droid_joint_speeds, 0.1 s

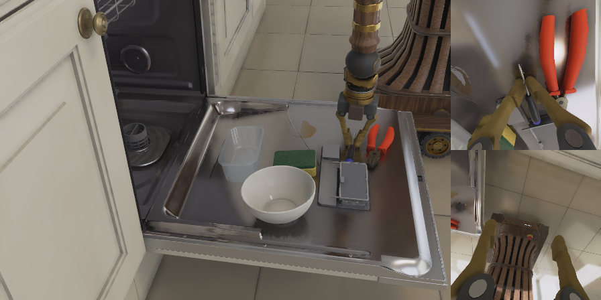R joints 107 7 63 93 106 66 -102, 430 10 328, 0 0 -100, 0 -100 0, 100. L joints 85 46 6 90 16 5 22, 264 465 13, 0 0 -100, -99 11 0, 2. Torso joints 20. Camera 337 1472 687, 20 -79 -58, -98 -20 -5

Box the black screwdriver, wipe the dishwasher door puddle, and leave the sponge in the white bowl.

[0.00, 0.00, 0.00, 0.01, 0.00, 0.00, 0.00, 0.00, 0.45, 0.02, -0.31, 0.34, 0.02, 0.02, -0.01, 1.00, 0.000]
